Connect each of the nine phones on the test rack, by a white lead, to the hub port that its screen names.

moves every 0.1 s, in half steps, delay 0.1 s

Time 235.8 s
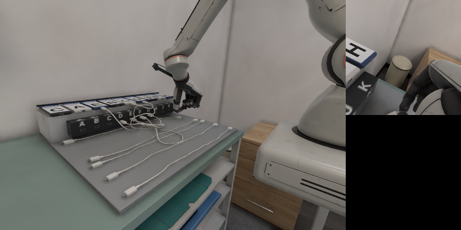C516 R513550450488597520565492576000t524555655i527575657m509562605r486557594l470556585e559415368

Rt500500499
Rt500502498i500497499m500500498r500500498l500500498
Rm500500496r500500496l500500496
Rt501505498i501494498m500500495r500500496
Rt500502499i500498499m500500495r500500496l501501496
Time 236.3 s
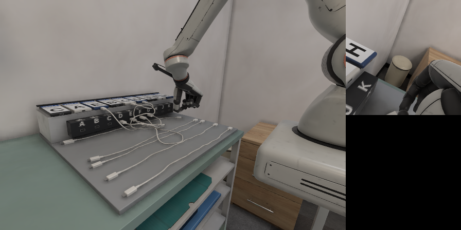C516 R513550450488597520565492576000t524556654i527573657m509562602r486557590l470556582e559415368

Ri500498499m500500495r500500496l501501496
Rm500500496r500501497
Ri500499499r500502498l500500498
hold
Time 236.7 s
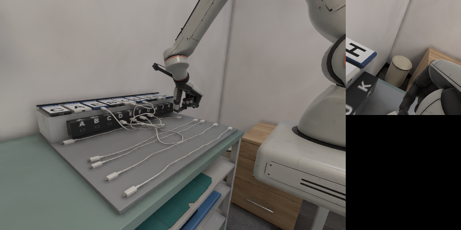C516 R513550450488597520565492576000t524556654i527574656m509562597r486559586l470557578e559415368

hold
R491500508
R480506519
R468512527
R462518533
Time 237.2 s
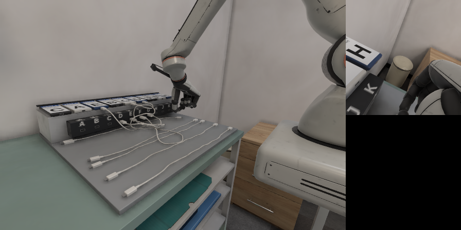C516 R509552454488597520565492576000t524556654i527574656m509562596r486559586l470557578e556418371

R472524526
R484530515
R494528505
R501522499
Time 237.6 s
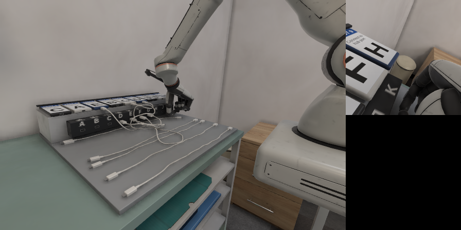C516 R504558458488597520565492576000t524556654i527574656m509562596r486559586l470557578e550423375

R510512490
R518504484
R525498477t502508496i502492496m500500501l501500501
R529498470t502515492i503486491m500500499r499500499l500501499
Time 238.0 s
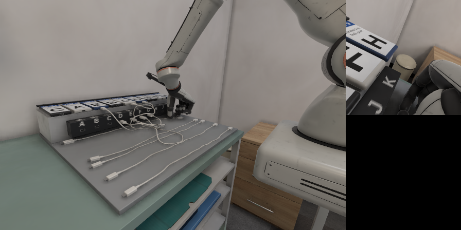C516 R507560455488597520565492576000t524556654i527573656m509562597r486559586l470557578e551422374

R531500468t503518490i504483489m500501497r499501497l500501498
R529498470t503518490i503483489m500500496r500501496l500501497
R525496474m500500496r500501496l501501497
R519494479m500501496r500501496l500501497
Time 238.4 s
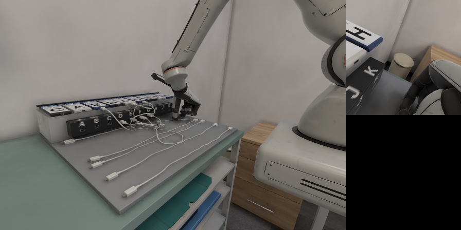C516 R513560449488597520565492576000t524557654i527573656m509562593r486560582l469558575e554419371

R510484488m500501497
R503470497m500501498r500501498
R503466500m500501499
R503470500l501501499
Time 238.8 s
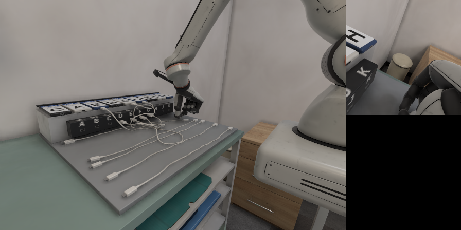C516 R514554447488597520565492576000t524557654i527573656m509564590r486560580l469559573e557416368

R501482499m500500499
Rt503514493i503487492m500501496r499501497l500501498
Rt502509496i502492495l500501497
R503500500t501504497i501496497m500501496r500501497l499501497
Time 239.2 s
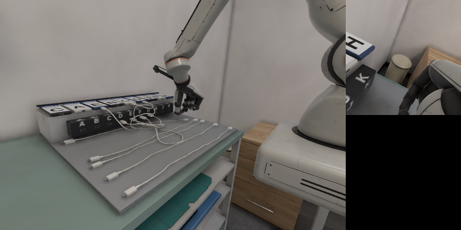C516 R514552447488597520565492576000t524557654i527573656m509565586r485561578l468560571e559415368

Rt501500500i500501500m500501498r500502498
Rt500499500i500501500m500499503r500500502l501499503
Rm500498507r500498505l502498505
Rm500497509r500497507l502497506
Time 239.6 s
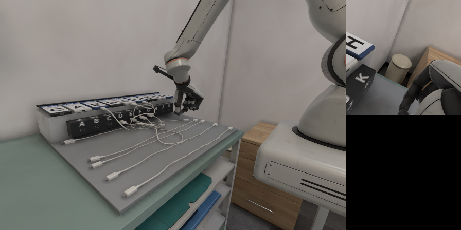C516 R514552447488597520565492576000t524556654i527574656m509564588r486561579l468560572e559415368

Rm500498507r500498505l501498505
Rt501507496i501493496m500499505r500499504l501499504
Rt502514492i502486491m500500501r500500501l501500501
Rt503516492i503485491m500501496r500501497l500501497
